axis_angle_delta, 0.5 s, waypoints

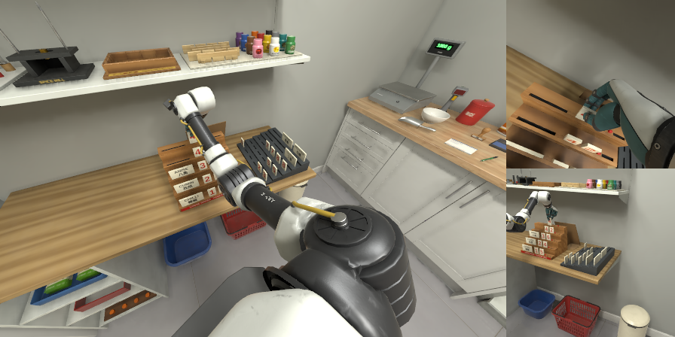R 690 -310 261, 12 20 -97, 95 -31 6, 2, tips 15 38 124, 24 55 125, 6 55 125, -10 42 56, -22 42 51. Base. Head -45 46. Camera 51 -61 686, 49 -49 -72, -70 -71 0

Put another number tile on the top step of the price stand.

position: 0.0 0.0 -1.3; gripper: 0.0; thumb: 0.0 0.9 -0.3; index: -0.1 -0.5 -0.2; middle: 0.0 -0.6 -0.3; ring: 0.0 0.1 -0.1; little: 0.0 0.0 0.0
base: 0.0 0.0 0.0
head: 0.1 0.0
